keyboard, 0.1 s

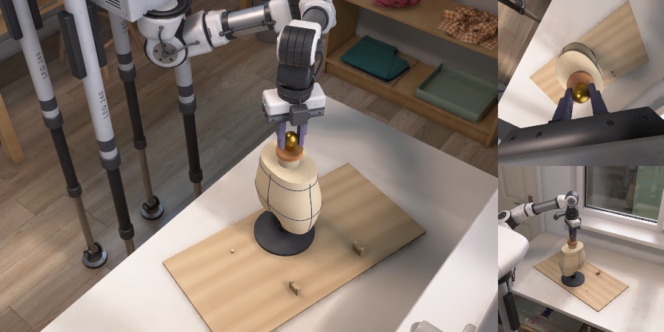R 85 815 875, 0 100 0, 97 0 23, 29. Base. Camera 1121, 0 71 70, 100 0 0

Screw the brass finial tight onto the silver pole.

> z15
